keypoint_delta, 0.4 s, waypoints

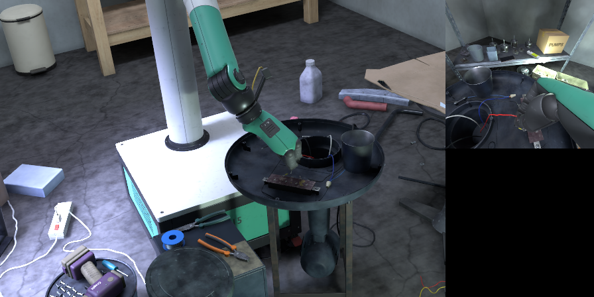R 86 796 1263, 21 90 39, 57 21 -79, 0, tips 21 51 154, 25 67 155, 9 55 82. Camera 1303, -5 51 86, 99 11 0

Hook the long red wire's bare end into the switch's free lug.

R501501496499498504498499504t501508498i501494498m500500501
